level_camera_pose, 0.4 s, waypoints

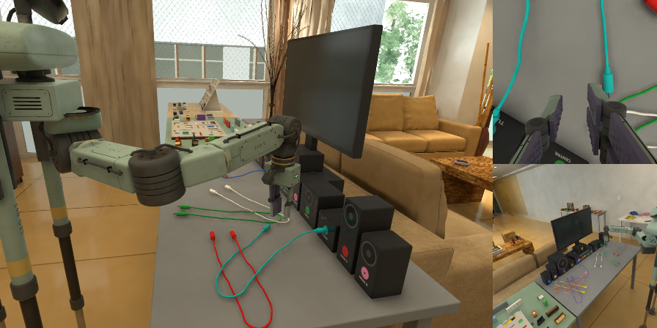R 117 403 793, 5 100 5, -77 1 64, 26. Base. Camera 487, 1 32 95, 100 -4 0
R529601448505600505423501564026 B500500500

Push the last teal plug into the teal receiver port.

R518607453503600505414500550026
